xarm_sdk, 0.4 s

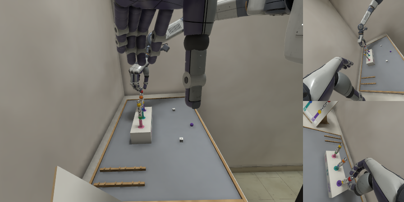R 560 -339 188, -1 -1 -100, 72 69 -1, 20, tips 15 29 124, 24 64 125, 6 64 125, -10 40 66, -21 39 59. L 478 151 363, 11 -23 -97, -40 88 -26, 96, tips 15 12 123, 21 -106 124, 4 -106 125, -13 -107 122, -28 -104 102. Base. Camera 493 349 408, 3 -92 -39, -100 -1 -7
right.set_servo_cartesian([559.6, -339.1, 187.8, -179.5, -0.1, 133.9])
right.set_gripper_position(181)
right.move_thumb(14.8, 28.8, 124.4)
right.move_index(23.7, 64.5, 125.4)
right.move_middle(6.0, 64.2, 125.5)
right.move_ring(-9.8, 39.9, 66.0)
right.move_little(-21.5, 39.4, 59.3)
left.set_servo_cartesian([478.4, 150.8, 363.0, -165.1, 0.2, -155.6])
left.set_gripper_position(850)
left.move_thumb(15.0, 12.0, 123.1)
left.move_index(21.1, -105.7, 124.2)
left.move_middle(4.0, -106.2, 125.3)
left.move_ring(-12.5, -106.9, 121.5)
left.move_little(-28.1, -104.4, 102.2)
base.move(0.0, 0.0, 0.0)

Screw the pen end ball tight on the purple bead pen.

right.set_servo_cartesian([561.5, -339.0, 188.6, -179.8, -0.4, 173.1])
right.set_gripper_position(185)
right.move_thumb(14.8, 29.0, 124.4)
right.move_index(23.5, 64.5, 125.9)
right.move_middle(6.8, 64.6, 125.0)
right.move_ring(-9.8, 39.9, 66.3)
right.move_little(-21.4, 38.9, 59.4)
left.set_servo_cartesian([478.8, 150.8, 363.2, -165.1, 0.2, -155.6])
base.move(0.0, 0.2, 0.0)
